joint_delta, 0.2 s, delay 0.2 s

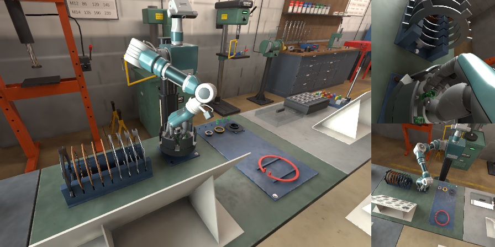R joints 108 31 -126 76 -82 104 -39, 560 -267 103, -16 6 -99, -31 -95 0, 6, tips 14 36 124, 24 56 126, 6 58 125, -10 43 56, -22 42 51. Torso joints 695. Base. Camera 1119 -559 524, -75 44 -49, 50 87 2

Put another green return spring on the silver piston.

R486498498491494489499494t502510497i498494498m500496498r500500500l500500500
